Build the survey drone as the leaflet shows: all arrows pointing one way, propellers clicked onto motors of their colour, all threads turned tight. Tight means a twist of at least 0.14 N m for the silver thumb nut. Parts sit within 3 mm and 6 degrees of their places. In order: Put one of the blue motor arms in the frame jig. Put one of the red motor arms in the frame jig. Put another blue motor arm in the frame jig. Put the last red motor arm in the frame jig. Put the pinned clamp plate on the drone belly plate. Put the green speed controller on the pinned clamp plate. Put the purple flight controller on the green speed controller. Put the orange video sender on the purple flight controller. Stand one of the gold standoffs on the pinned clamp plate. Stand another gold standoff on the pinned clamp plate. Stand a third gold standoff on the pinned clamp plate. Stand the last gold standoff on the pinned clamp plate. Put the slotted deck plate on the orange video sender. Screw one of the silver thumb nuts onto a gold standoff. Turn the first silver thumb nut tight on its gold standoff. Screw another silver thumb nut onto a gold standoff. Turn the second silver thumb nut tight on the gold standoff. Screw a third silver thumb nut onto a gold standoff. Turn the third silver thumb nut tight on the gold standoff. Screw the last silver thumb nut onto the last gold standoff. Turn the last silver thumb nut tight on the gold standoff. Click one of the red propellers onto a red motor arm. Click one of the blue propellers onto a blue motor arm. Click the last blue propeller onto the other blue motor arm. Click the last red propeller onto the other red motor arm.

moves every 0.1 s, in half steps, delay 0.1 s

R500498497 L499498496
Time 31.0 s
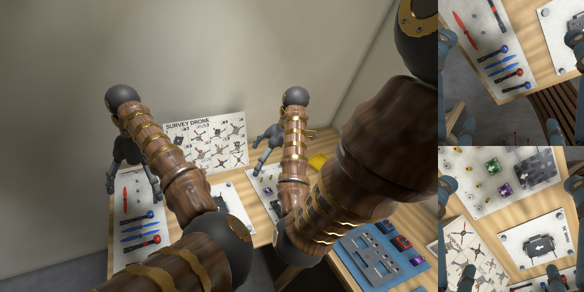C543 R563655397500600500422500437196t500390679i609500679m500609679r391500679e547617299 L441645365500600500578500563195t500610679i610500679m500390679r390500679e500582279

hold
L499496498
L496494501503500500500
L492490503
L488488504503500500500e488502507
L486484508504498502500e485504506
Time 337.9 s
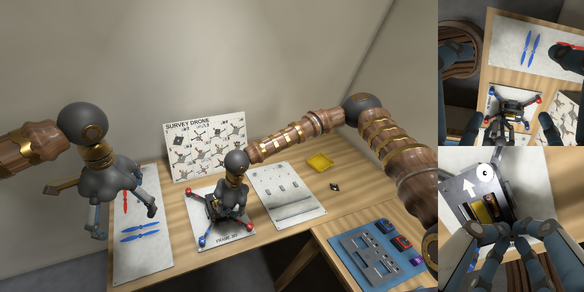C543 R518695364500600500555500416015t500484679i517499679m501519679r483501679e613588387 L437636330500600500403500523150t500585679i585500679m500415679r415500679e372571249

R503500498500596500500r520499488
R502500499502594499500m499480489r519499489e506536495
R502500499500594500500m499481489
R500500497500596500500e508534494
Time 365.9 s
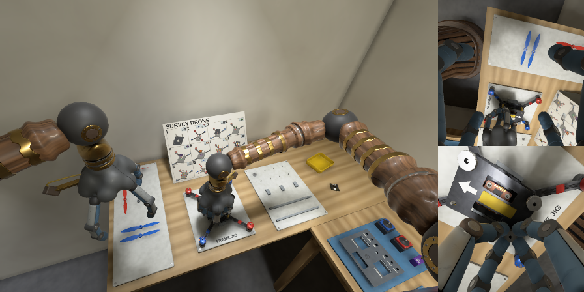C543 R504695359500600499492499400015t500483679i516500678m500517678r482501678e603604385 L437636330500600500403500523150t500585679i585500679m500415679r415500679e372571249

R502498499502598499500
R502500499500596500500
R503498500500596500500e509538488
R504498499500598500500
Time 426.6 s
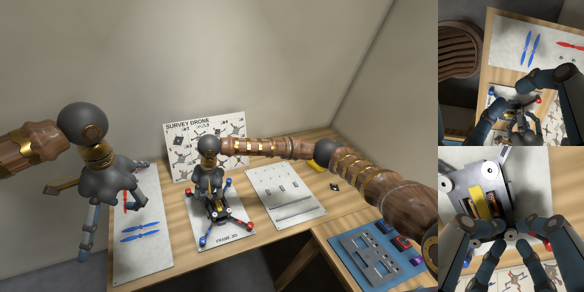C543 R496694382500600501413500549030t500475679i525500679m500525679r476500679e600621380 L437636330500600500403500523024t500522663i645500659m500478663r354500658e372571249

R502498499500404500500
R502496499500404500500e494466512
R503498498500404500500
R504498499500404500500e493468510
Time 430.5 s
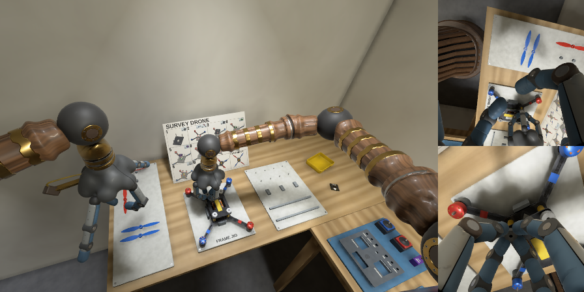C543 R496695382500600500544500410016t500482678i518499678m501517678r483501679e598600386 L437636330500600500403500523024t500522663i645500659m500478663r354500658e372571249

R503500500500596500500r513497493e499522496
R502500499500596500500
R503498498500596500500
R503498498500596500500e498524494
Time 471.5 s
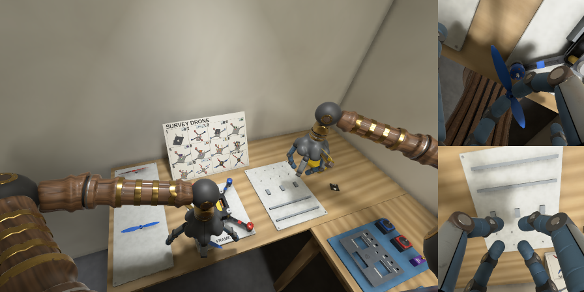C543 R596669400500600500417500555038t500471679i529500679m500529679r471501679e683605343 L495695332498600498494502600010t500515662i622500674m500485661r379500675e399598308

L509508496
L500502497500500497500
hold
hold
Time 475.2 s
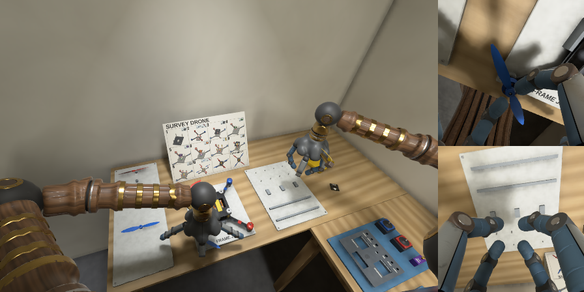C543 R596669400500600500417500555038t500471679i529500679m500529679r471501679e683605343 L493702337500600500496500600020t500520663i646500658m500480662r355500659e398601306

Lt500495500m500504500
Lt500495500m500505500
Lt500495500
Lt500495500m500505500
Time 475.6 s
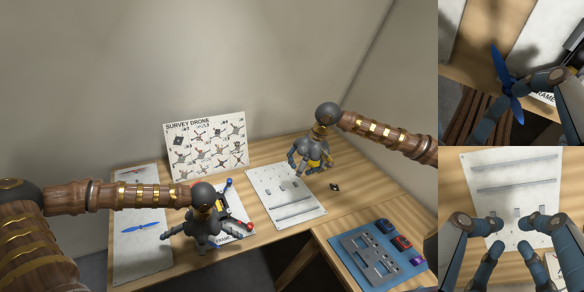C543 R596669400500600500417500555038t500471679i529500679m500529679r471501679e683605343 L493702337500600500496500600008t500513663i646500657m500485663r358500661e398601306

Lt500500499m500501500
Lt500497497i497500502m500506496r498500498
L498504497i495500504r499500499
L498510497t500495498i494500505m500506496r500500499
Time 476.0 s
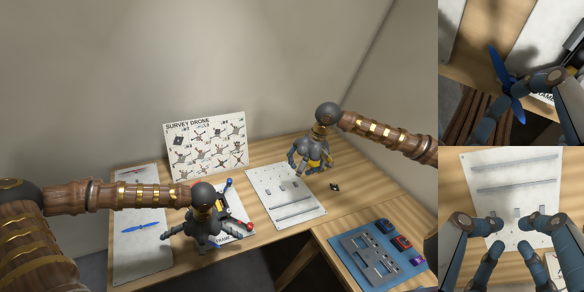C543 R596669400500600500417500555038t500471679i529500679m500529679r471501679e683605343 L493702337500600500496500600007t500513663i643500660m500486663r359500662e398601306

L498516497r499500499
L498522497t500495498i496500503m500507496r499500499
L498524497i496500503m500508496r498500498
Lt500495498i496500503m500509496r498500499
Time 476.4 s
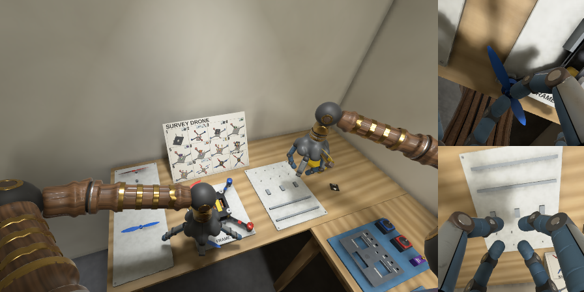C543 R596669400500600500417500555038t500471679i529500679m500529679r471501679e683605343 L493703337500600501496499600008t500512661i638500664m500485661r362500665e398602306

Lt500494498i496500503m500510496
Li496500503m500511495r498500499
Lt500493497m500512495r501500500
L499516496i497500502m500513494r503500502
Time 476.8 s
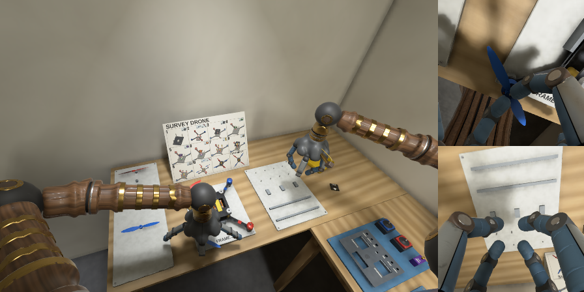C543 R596669400500600500417500555038t500471679i529500679m500529679r471501679e683605343 L493703337500600501496499600008t500512661i634500667m500485661r361500663e398602306

L499508496t500492496i497500502r502500501e505498506
L499502496i497500502m500514493r498500498
L498496497t500491495i497500502m500515492r496500497
L498494497t500490494i497500502m500515490
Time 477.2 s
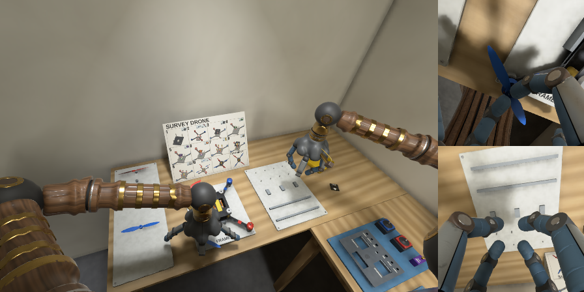C543 R596669400500600500417500555038t500471679i529500679m500529679r471501679e683605343 L493702337500600500496500600007t500512663i631500669m500486663r368500669e398600306

L498494497
Lt500489491i497500502m500516487r497500498
hold
Lt500489490i497500502m500518486r499500499
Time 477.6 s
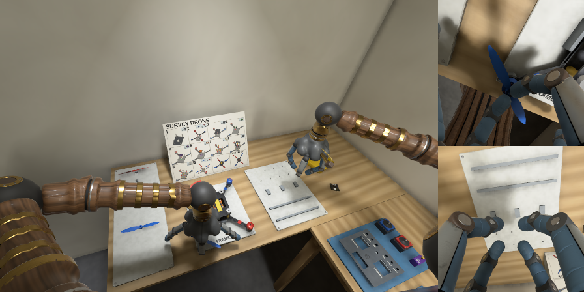C543 R596669400500600500417500555038t500471679i529500679m500529679r471501679e683605343 L492702337500600500496500600007t500512664i628500671m500486664r366500668e398600306

Lt500494495i499500500m500509493
Lt500499500i501500499m500501500r501500501
Lt500501500m500499500
Lt500502500i502500499m500498500r501500501
L500498497t500503499m500497499
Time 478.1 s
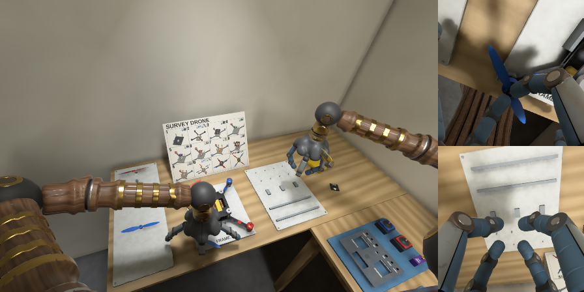C543 R596669400500600500417500555038t500471679i529500679m500529679r471501679e683605343 L492702337500600500496500600008t500513664i628500671m500485664r366500668e398600306

Lt500505500i503500498m500496500r499500499
Lt500508500i509500494m500493500r493500495
Lt500507500i512500491m500495500r490500492
Li512500492m500497499r490500492
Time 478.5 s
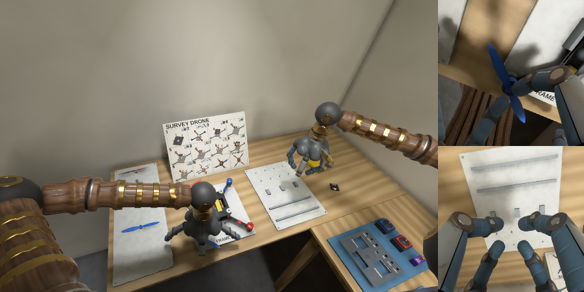C543 R596669400500600500417500555038t500471679i529500679m500529679r471501679e683605343 L493701337500600500496500600020t500519664i633500667m500480664r366500667e398600306

Li509500493r492500493
L496492498i506500495r495500495
L492480499
L475474504500496500500i502500498
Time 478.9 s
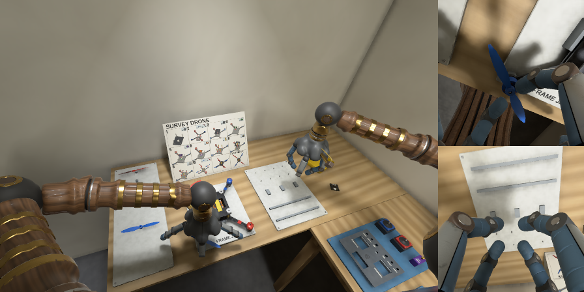C543 R596669400500600500417500555038t500471679i529500679m500529679r471501679e683605343 L492700337500600500496500600024t500522663i644500659m500479663r356500659e397599306

L453476510500494500500r498500499
L426484515500492500500
L406496521500488500500
L394506522500486500500
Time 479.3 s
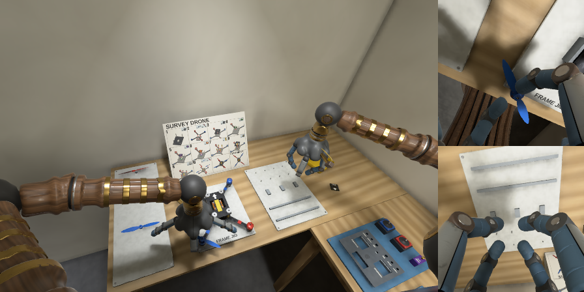C543 R596669400500600500417500555038t500471679i529500679m500529679r471501679e683605343 L480696340500600500491500600024t500522663i646500658m500479663r354500657e389593295

L392514523500488500500
L392518526500488500500
L394520525500486500500
L395522523501486502500e480494457
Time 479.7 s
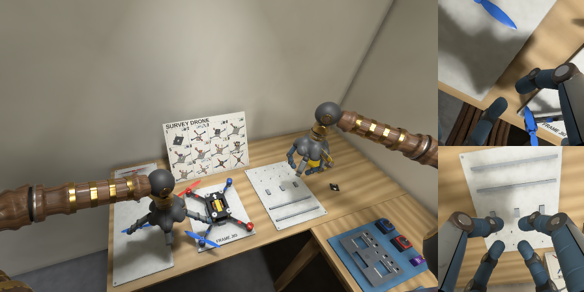C543 R596669400500600500417500555038t500471679i529500679m500529679r471501679e683605343 L456700346501600500481500598024t500522663i646500658m500479663r354500657e381591281

L400522523501488502500
L408520521501490502500
L425520516501490502500
L446514511501492502500
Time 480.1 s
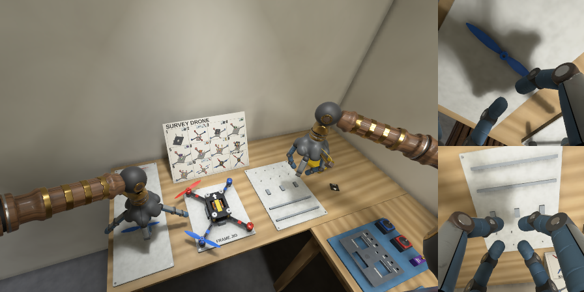C543 R596669400500600500417500555038t500471679i529500679m500529679r471501679e683605343 L435704351500600500472500596024t500522663i646500658m500479663r354500657e378591274

L465508506
L482504503501498502500
hold
hold
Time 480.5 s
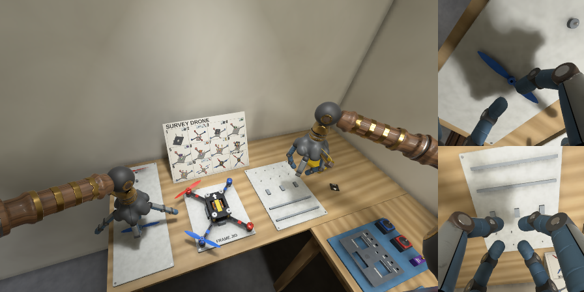C543 R596669400500600500417500555038t500471679i529500679m500529679r471501679e683605343 L428707353500600500469500595024t500522663i646500658m500479663r354500657e378592272

L500498497500500500500
hold
hold
L500512500
L500526500
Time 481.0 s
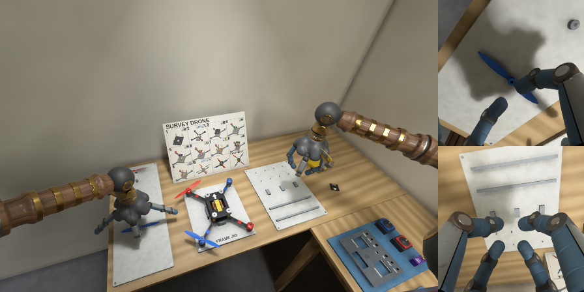C543 R596669400500600500417500555038t500471679i529500679m500529679r471501679e683605343 L428707353500600500469500595024t500522663i646500658m500479663r354500657e378593273

L500538500
L500540500e507526510
L500532497e506520508
L500518497e505512506
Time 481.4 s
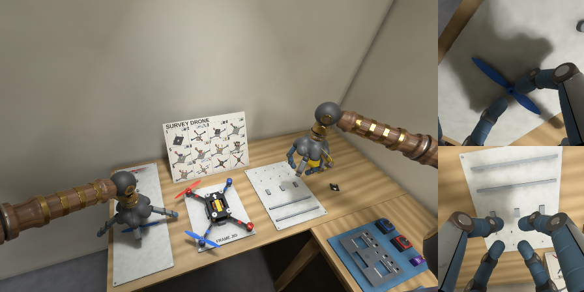C543 R596669400500600500417500555038t500471679i529500679m500529679r471501679e683605343 L428715353500600500469500595024t500522663i646500658m500479663r354500657e379598274

L500508497e502506503
Le502506503
hold
Lm500499501
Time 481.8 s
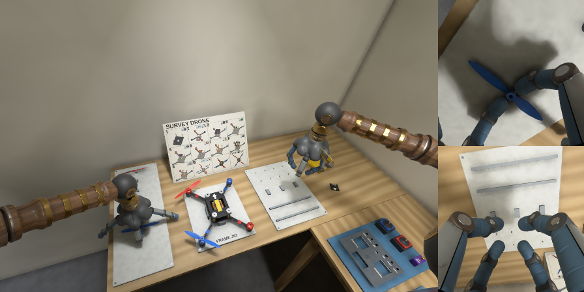C543 R596669400500600500417500555038t500471679i529500679m500529679r471501679e683605343 L428716353500600500469500595023t500521662i646500658m500479662r354500657e379598274

Lt500498501m500501501
Lt500496501m500504501
hold
Lt500496501m500504501
Lt500496501m500504501
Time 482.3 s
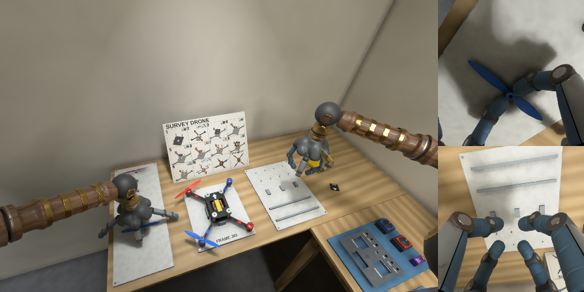C543 R596669400500600500417500555038t500471679i529500679m500529679r471501679e683605343 L428716353500600500469500595015t500517662i646500658m500483662r354500657e379598274

Lt500496501m500504501
Lt500500499i499500501m500501499r501500501
Lt500499498i494500505m500504497r505500504
L500504497i492500506r507500506
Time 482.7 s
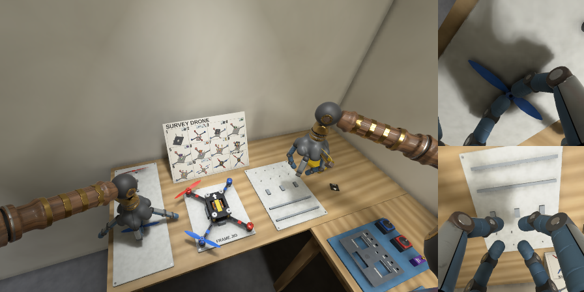C543 R596669400500600500417500555038t500471679i529500679m500529679r471501679e683605343 L428716353500600500469500595011t500515662i645500658m500484662r354500658e379598274

L499496498t500497499i492500506m500505498r508500506
L500488497i492500506m500504498r508500506
L500482497i492500505r508500506
L500482497i492500505r508500505
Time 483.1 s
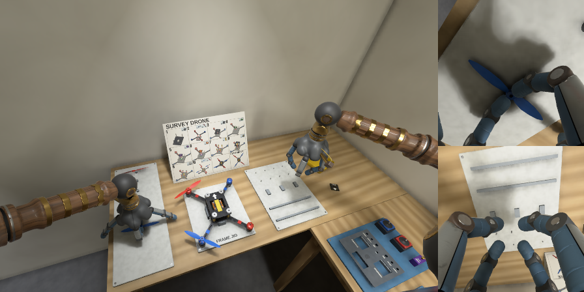C543 R595669400500600500417500555038t500471679i529500679m500529679r471501679e683605343 L428715353500600500469500595011t500515662i636500665m500485662r364500665e379597274

L500488497i493500505r508500505
Li495500503r508500505
Li495500503r508500505
Li494500504r507500504
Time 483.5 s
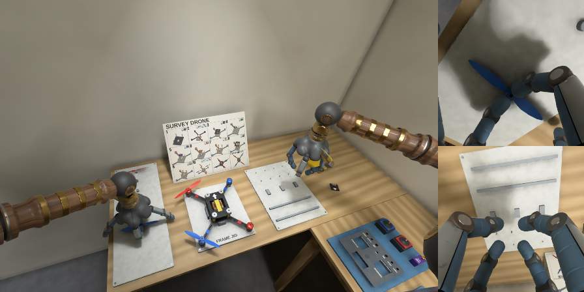C543 R596669400500600500417500555038t500471679i529500679m500529679r471501679e683605343 L428713353500600500469500595011t500515662i627500671m500485662r373500671e379596273

L499498498
L502492499i496500503
L503482500
L510468503
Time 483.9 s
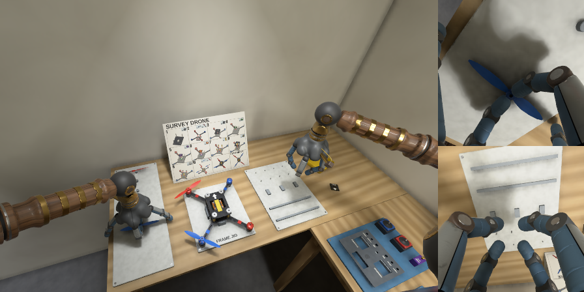C543 R596669400500600500417500555038t500471679i529500679m500529679r471501679e683605343 L428712353500600500469500595011t500515662i622500674m500485662r379500674e379595274

L516456508500502500500
L530448517500504500500e507472530
L548444527502506499500e513472540
L565448537502508499500e522480556
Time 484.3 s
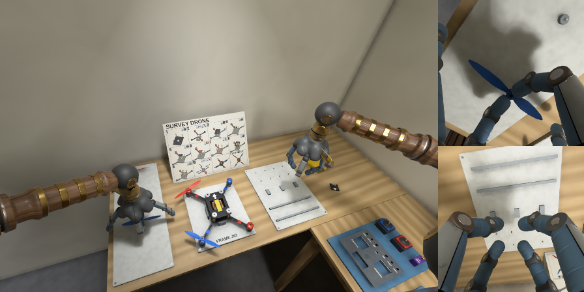C543 R596669400500600500417500555038t500471679i529500679m500529679r471501679e683605343 L433702356500600500471500596011t500515662i622500675m500485662r379500674e380589278

L577456543500510500500e532486573
L586464548500512500500e539496578
L587472550503512500500e545498581
L589480549503512500500
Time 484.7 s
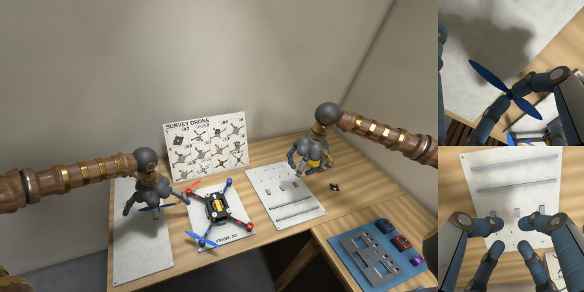C543 R596669400500600500417500555038t500471679i529500679m500529679r471501679e683605343 L451693367500600501479499598011t500515662i622500675m500485662r379500674e387587294

L590484550502512499500
L590486550502512499500
L587490550503512500500e563508575
L587494550504510499500e567506573
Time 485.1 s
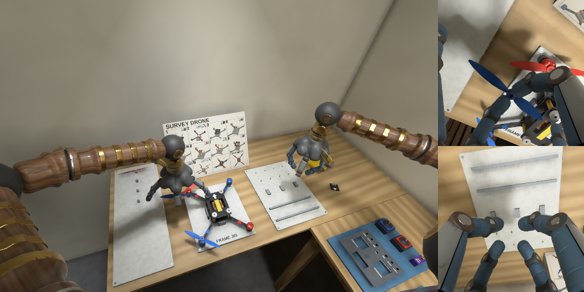C543 R596669400500600500417500555038t500471679i529500679m500529679r471501679e683605343 L471690379500600502488498599011t500515662i621500675m500485662r379500674e400588311

L590498550503510498500e567508567
L590500550502512499500
L590500550503512500500
L589504549503512500500e580516557
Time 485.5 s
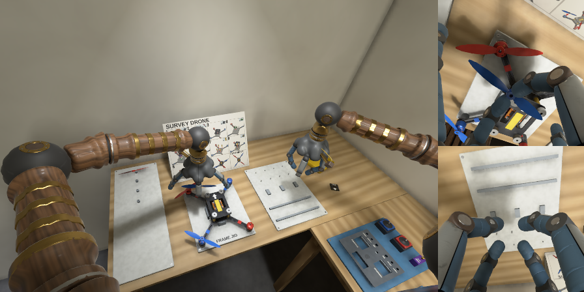C543 R596669400500600500417500555038t500471679i529500679m500529679r471501679e683605343 L491690391500600503497497600011t500515662i621500675m500485662r379500674e416590326

L586506548504512499500e582514553
L584510549504512499500e587518550
L582514546504510499500e584518542
L569516539504508499500
